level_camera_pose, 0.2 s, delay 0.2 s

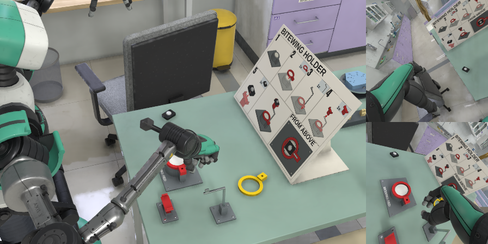R 34 846 771, -1 100 1, 57 0 82, 12, tips 15 34 123, 24 60 125, 6 62 125, -10 40 65, -21 39 59. L -219 620 1204, 0 100 0, -91 0 -41, 96, tips 15 12 123, 21 -106 124, 4 -106 125, -13 -107 122, -28 -104 102. Base. Camera 955, 0 67 75, 100 0 0
R509711443499600501557500582012t500500500i500500500m500500500r500500500l500500500 L445655551500600500409500459096t500500500i500500500m500500500r500500500l500500500 B500500500

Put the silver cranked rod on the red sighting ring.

R515706434500600500513500599015t500497501i500502500m500500501r500500501l500500501
